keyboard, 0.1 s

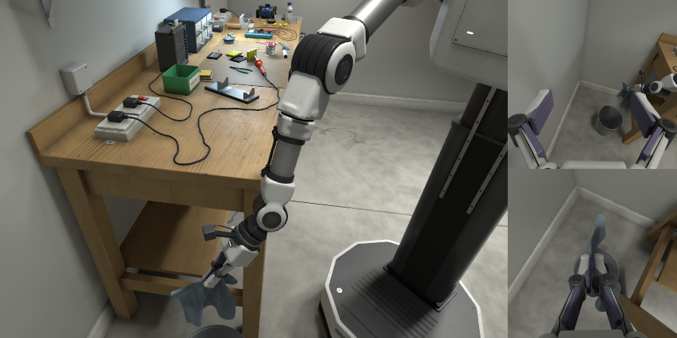R -82 649 450, -59 77 -25, -38 0 93, 2. L 315 263 166, -95 32 -1, -6 -13 99, 96. Camera 1351, 2 59 80, 100 -3 0

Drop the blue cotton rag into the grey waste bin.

R> x2
